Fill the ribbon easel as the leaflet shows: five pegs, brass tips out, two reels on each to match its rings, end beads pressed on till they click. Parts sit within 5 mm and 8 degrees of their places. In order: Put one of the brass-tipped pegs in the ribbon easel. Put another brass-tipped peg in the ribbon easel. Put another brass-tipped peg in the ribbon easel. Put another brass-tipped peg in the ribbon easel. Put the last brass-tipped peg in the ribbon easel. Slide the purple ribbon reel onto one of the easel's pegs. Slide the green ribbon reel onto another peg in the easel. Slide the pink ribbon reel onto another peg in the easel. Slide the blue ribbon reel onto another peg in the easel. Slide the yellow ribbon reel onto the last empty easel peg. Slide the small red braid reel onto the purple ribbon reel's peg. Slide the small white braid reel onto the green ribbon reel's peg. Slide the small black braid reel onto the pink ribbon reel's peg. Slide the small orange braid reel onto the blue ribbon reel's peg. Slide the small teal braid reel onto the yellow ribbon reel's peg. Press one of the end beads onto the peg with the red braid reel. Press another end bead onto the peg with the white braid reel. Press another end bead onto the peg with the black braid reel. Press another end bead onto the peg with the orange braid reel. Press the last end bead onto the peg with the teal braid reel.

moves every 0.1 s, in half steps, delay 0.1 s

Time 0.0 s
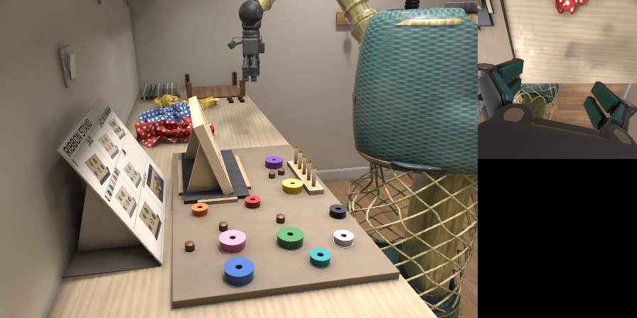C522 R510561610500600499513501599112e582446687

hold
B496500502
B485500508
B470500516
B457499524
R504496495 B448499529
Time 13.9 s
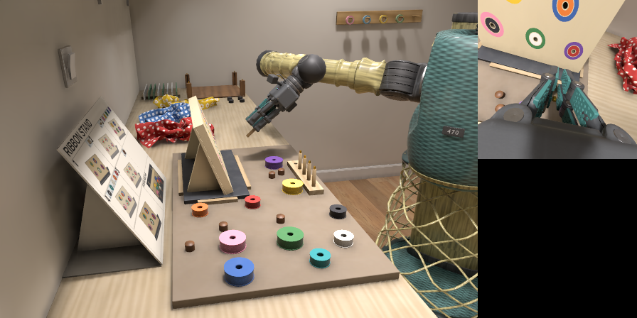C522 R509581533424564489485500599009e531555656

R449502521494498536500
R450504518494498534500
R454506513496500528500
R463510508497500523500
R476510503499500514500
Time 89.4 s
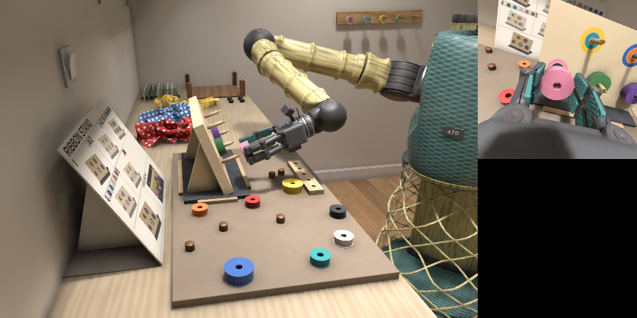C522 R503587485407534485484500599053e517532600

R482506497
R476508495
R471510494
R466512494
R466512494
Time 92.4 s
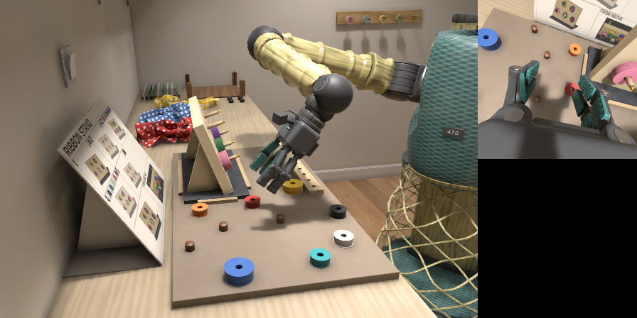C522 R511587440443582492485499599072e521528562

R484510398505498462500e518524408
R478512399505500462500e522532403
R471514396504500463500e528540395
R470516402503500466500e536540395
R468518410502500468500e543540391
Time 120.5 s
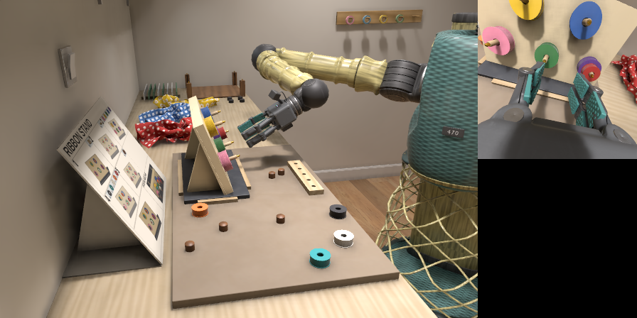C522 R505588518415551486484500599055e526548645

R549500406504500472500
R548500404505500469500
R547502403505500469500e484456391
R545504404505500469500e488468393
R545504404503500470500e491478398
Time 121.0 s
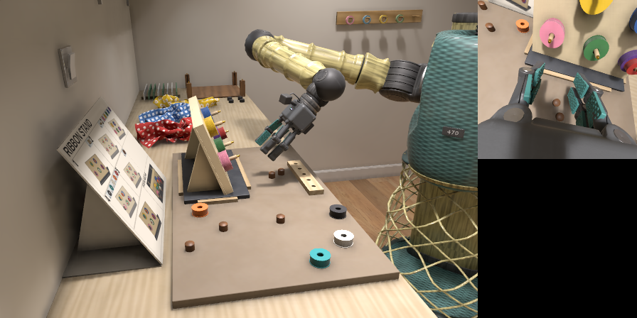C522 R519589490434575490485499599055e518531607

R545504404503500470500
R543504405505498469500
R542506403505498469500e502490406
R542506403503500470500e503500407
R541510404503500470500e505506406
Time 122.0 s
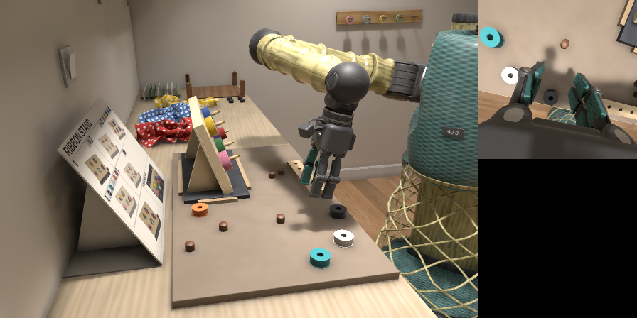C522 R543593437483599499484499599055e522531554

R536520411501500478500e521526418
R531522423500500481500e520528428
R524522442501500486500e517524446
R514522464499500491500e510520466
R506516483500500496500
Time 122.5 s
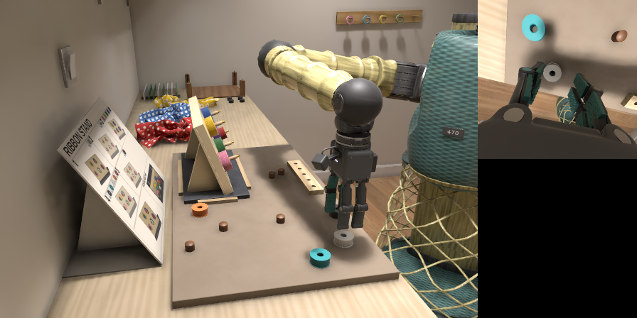C522 R550598419499600501484499599055e527537536

R500506496
hold
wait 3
R500500500
R499500503
hold
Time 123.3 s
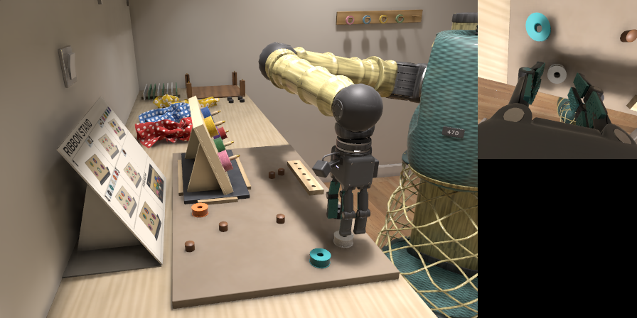C522 R550599418500600500484500599055e527538535

R500500500
hold
hold
R499516498
R500532496
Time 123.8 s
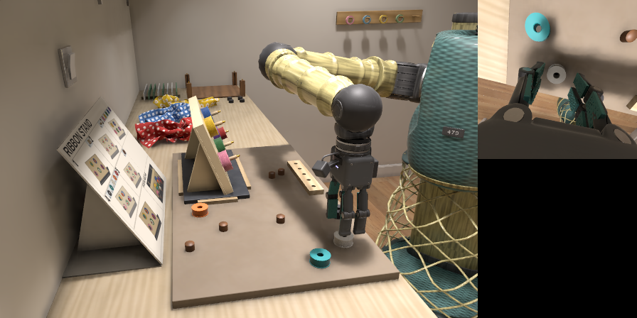C522 R550599418500600500484500599055e527538535

R500538496e496524498
R502532499
R501524502
R500516500
R500508500
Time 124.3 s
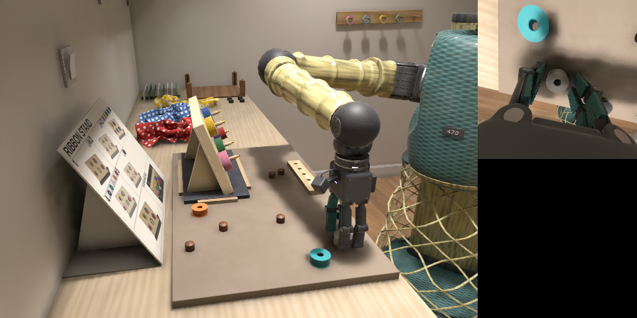C522 R550608418500600500484500599055e527542534

hold
hold
R502500499
hold
hold
R500498500499500498460
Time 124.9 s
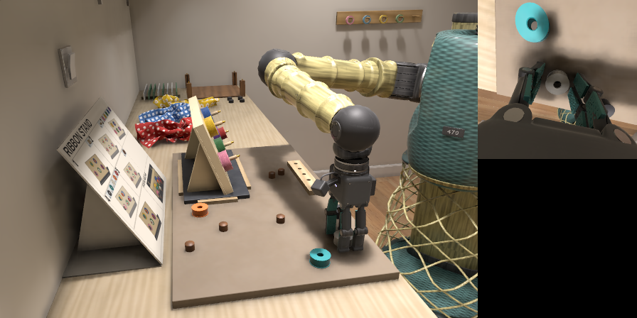C522 R550609418500600500484500599055e527542534

R500498500499500498460
R500500500500500500460
R503500501500500500461
hold
R500500500
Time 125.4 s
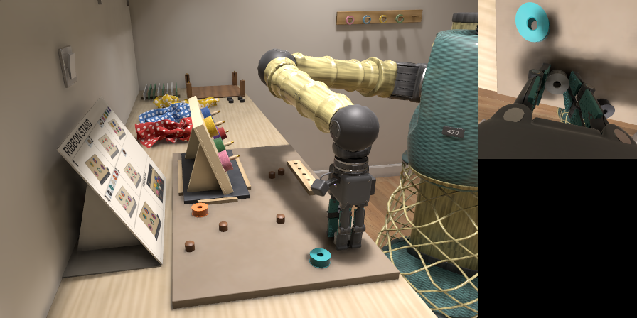C522 R550609418500600500484500599036e526542535

R498494501499500503500
R498480504
R493468520498500508500
R482462543498500515500e488470542
R471462566497500523500e483466561
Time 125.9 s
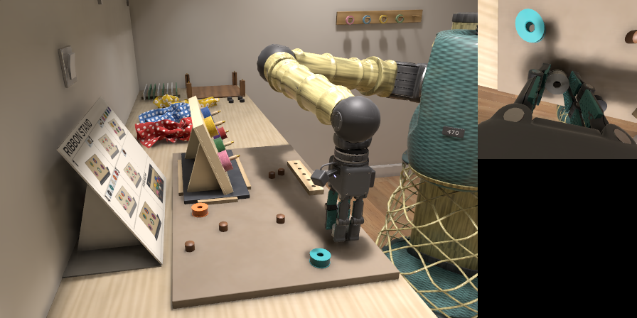C522 R548603422494600498484501599036e525537540

R463464580496500525500e480464577
R461468588497500530500e482464583
R461472591498500532500e484466584
R459476592496500533500e487470584
R459478592497500534500e488474586
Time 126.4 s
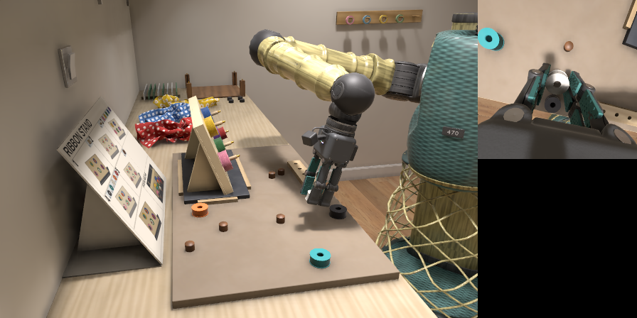C522 R539596443469595494484501599036e521530558

R459480592497500534500e492478581
R460482589495502535500e494484580
R458482590496502537500e494494580
R458484590496500537500e495498582
R456486591495500535500e499502584
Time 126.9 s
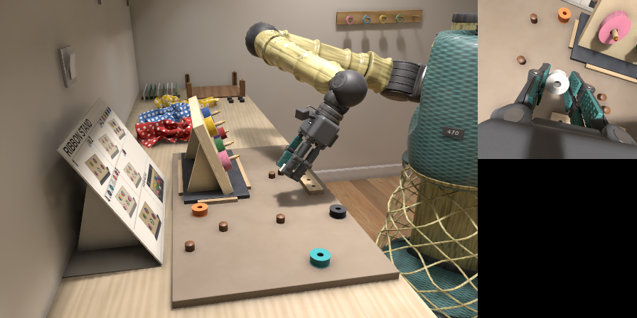C522 R526591470438578489484500599036e518526586

R454484592495502535500e499508589
R454486592495502535500e500516591
R452488591495500535500e505524590
R451490590497500534500e507530594
R448490589496502533500e509540597
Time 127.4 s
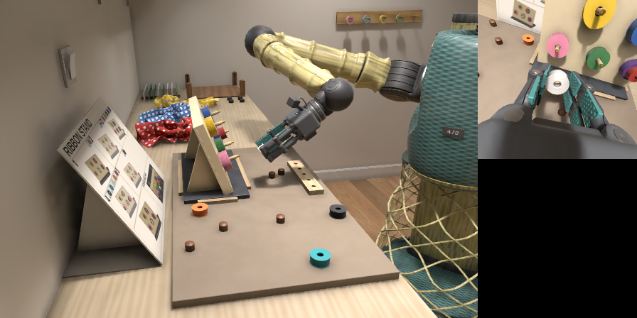C522 R513587495417554486483500599036e519531612

R448494582497502530500
R451496571496502525500
R458498551498500520500
R467502531499500514500
R479504515
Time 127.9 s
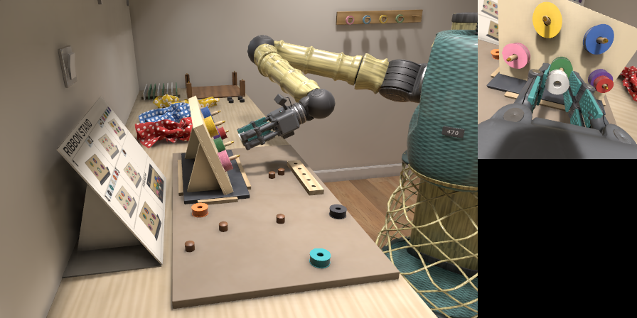C522 R502586511408536485484500599036e522539630

hold
hold
hold
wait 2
R501498497
hold
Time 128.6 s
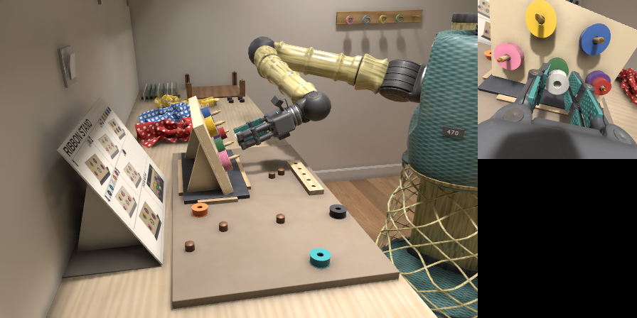C522 R500587512407534485484499599036e522541633

hold
hold
R496502498
R490504494
R485504495
R483506499
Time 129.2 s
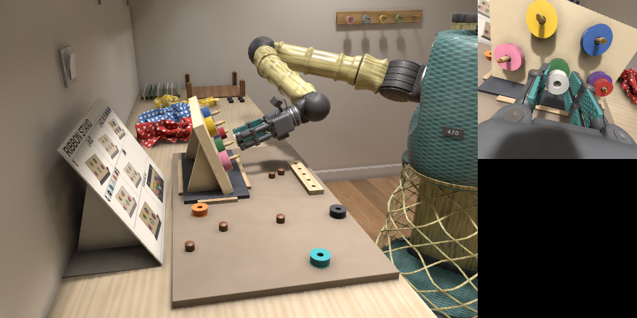C522 R499587511407534485484499599036e522540632

R480508498
R476510495
R475508494
R479506496
R487504498
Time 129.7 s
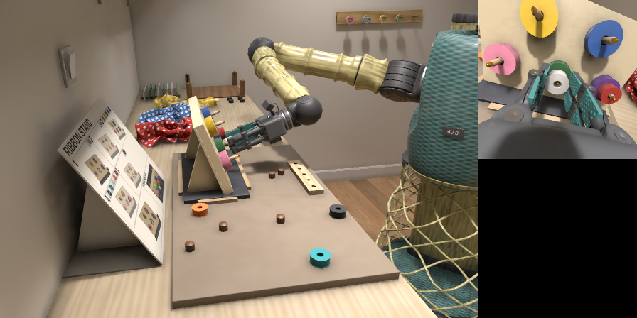C522 R492590510407534485484499599036e522541632

R490502499
hold
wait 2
R500500500
hold
hold
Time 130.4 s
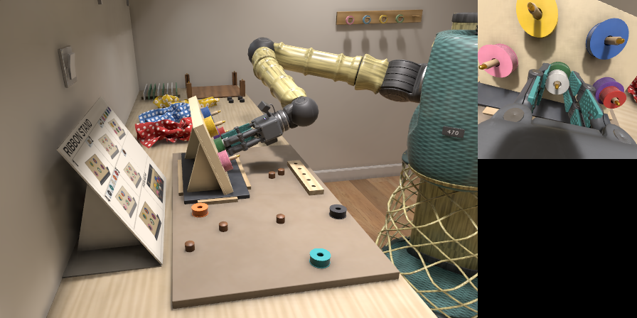C522 R491590510407534485484499599036e522541633

hold
R500500500500500500519
hold
hold
hold
R507496500
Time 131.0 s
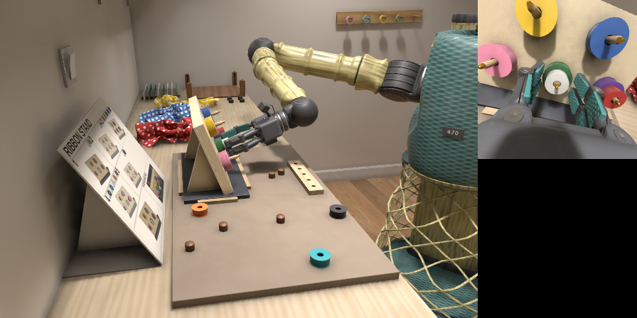C522 R491590510407534485484499599055e522542633

R522490501
R542486496500500496500
R561486478502500485500
R574490456505502474500
R577494438506502466500
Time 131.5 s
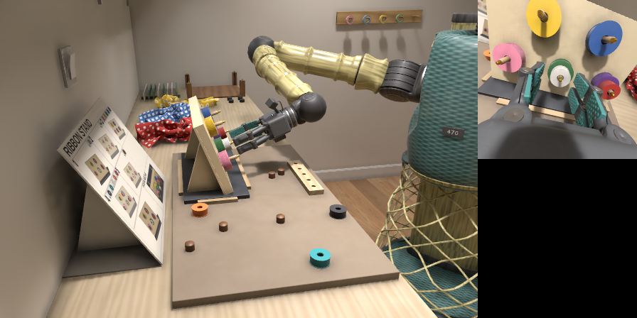C522 R501588507410541485484500599055e521536626

R573498431506500464500e490456416
R567500433506500464500e492464419
R564504432507500461500e495468421
R561504431507500461500e497472425
R559504430505500462500e498478427
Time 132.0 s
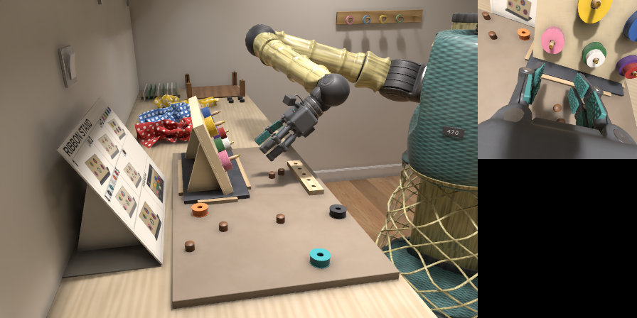C522 R518588492426566489484499599055e519527608

R555504432505500462500e499484431
R555508432505500462500e500490433
R555508432505500462500e500494433
R555508432505500462500e500500433
R554512431505500462500e500508430
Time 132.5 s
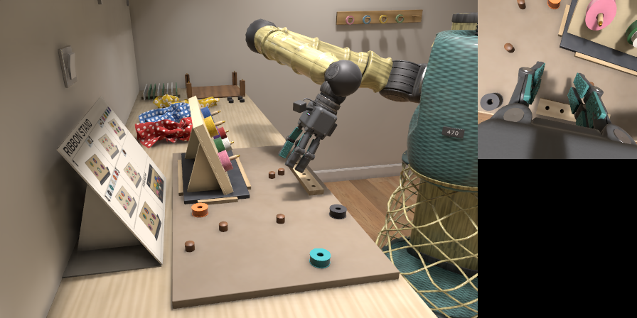C522 R533589474453588494485499599055e519523589

R555516428505500462500e502512429
R557518424504500463500e503516426
R558520426504500463500e503522426
R554526431504500467500e503528431
R542528445503498473500e502528445
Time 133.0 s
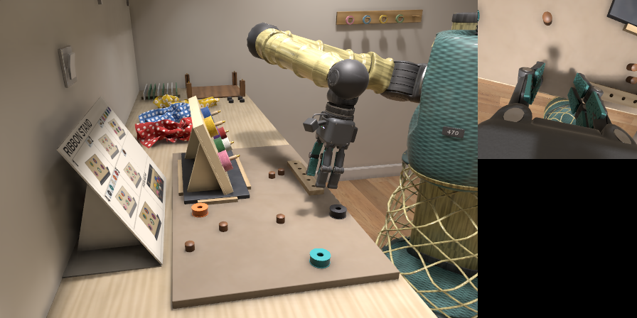C522 R548593455485599499485499599055e520526569

R528528465500500481500e500526465
R515520482498500489500
R505510492
hold
R500500500500500500500
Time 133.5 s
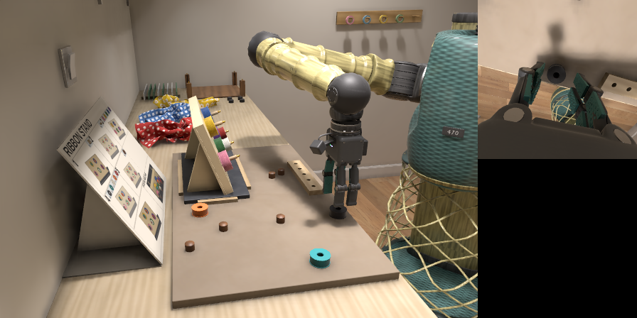C522 R554599446500600500484500599055e520531560

hold
hold
hold
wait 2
R502516499
R502532499
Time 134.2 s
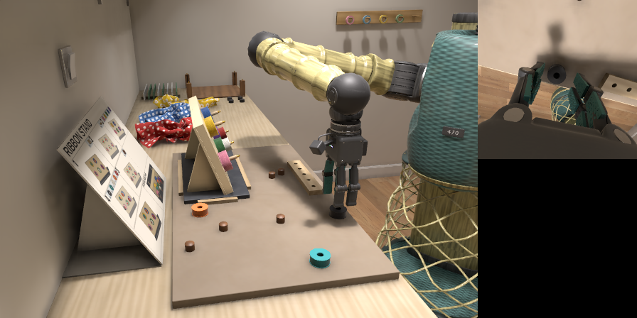C522 R554599446500600500484500599055e520531560

R502538499
R502534499e496518498
R503526501e496518498
R500516500
R500506500
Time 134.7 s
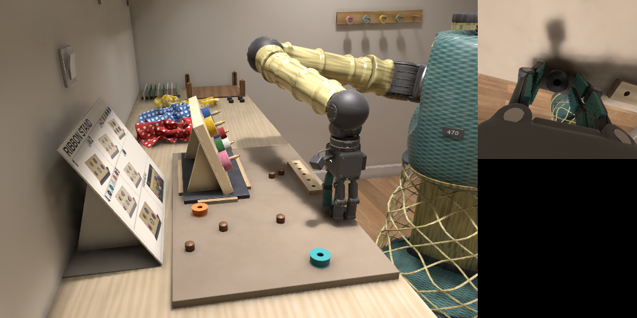C522 R554608446500600500484500599055e519535559

R500502500
hold
hold
R502500499500500500460
R502500499500500500460
R500500500500500500460
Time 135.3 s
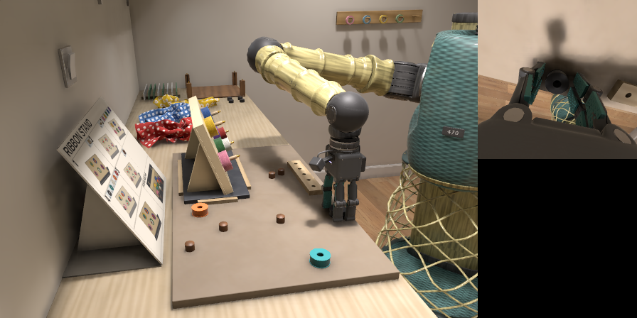C522 R554609446500600500484500599038e519535559

R500500500500500500462
R500498500
R501486502499500503500
R496472505500500507500
R484460516498500515500e503474517
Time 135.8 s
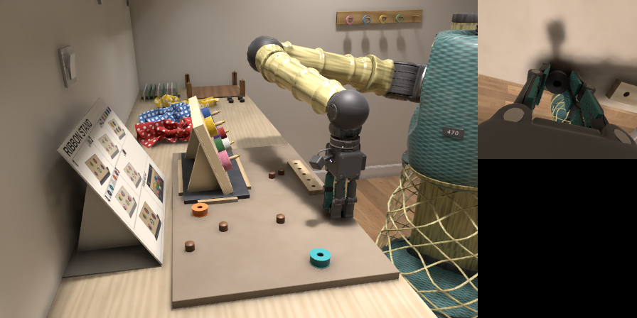C522 R554606446497600500484500599037e520533560

R472456528495500524500e502466531
R461460537495500531500e502464538
R457464542495500535500e503466540
R455470543496500537500e503470540
R454472544496500537500e503472540
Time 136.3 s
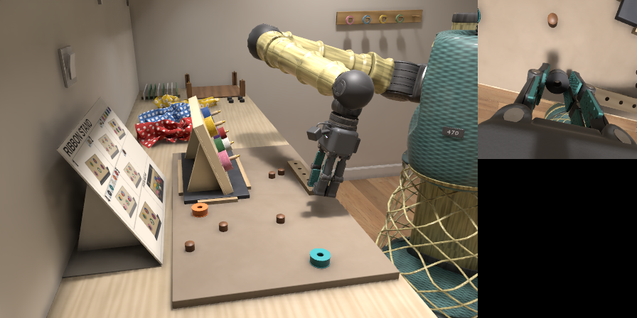C522 R544596456470595495484500599037e520525570

R454476541495500535500e502476538
R454480541495500535500e503480536
R456482540495500538500e502484534
R456482540495500538500e502488534
R455484538495500535500e500494532
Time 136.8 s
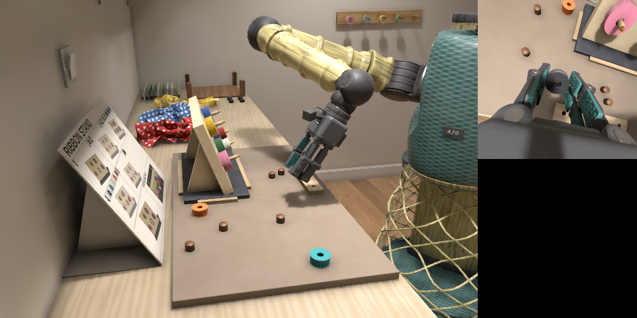C522 R533591466443582491484500599037e520520579

R453486539495500535500
R452486540494502536500
R450486541495500538500
R447488540496500537500e496508537
R443490541495500535500
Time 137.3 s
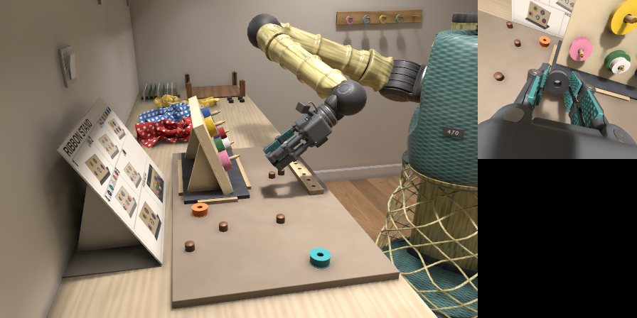C522 R518587478418555487484500599037e520520591

R442494536494500534500
R447496529496500528500
R461500516498500520500
R472504507498500513500
R485504502500500507500
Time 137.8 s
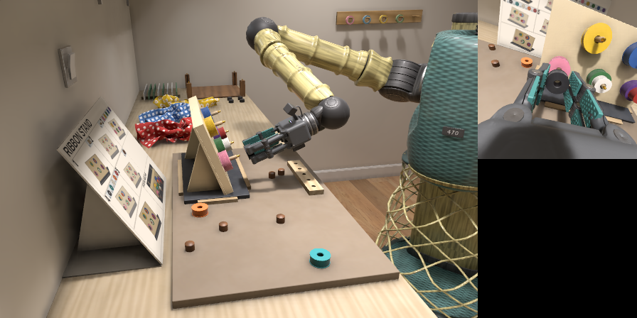C522 R505587485408535485484499599037e519522598

hold
hold
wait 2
R496502498500502500500
R494504497
R489506497
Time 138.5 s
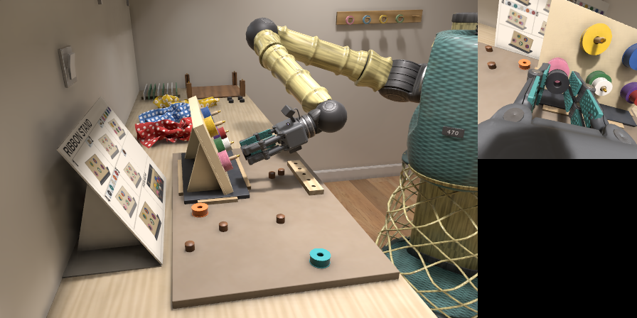C522 R504587484407534486485499599037e519523597

R485506498
R479508496
R474508495
R475508496
R480506498e498510504
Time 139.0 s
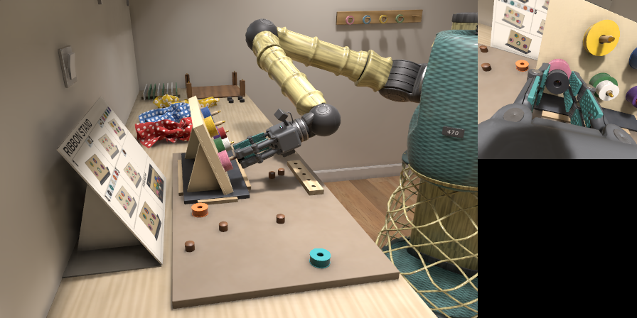C522 R499589484407534486485499599037e519524597

R486504496e497510502
R491504496
hold
R500500500
hold
